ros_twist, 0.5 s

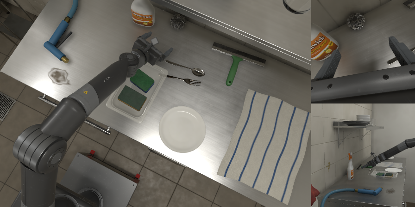R 886 -62 101, 83 -17 -52, -22 -97 -4, 104. Camera 452 -262 1014, 20 10 -97, 45 -89 0

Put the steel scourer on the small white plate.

twist: {linear: {x: 0.140, y: -0.009, z: -0.006}, angular: {x: -0.09, y: -0.08, z: 0.47}}
gripper: {position: 0.104}
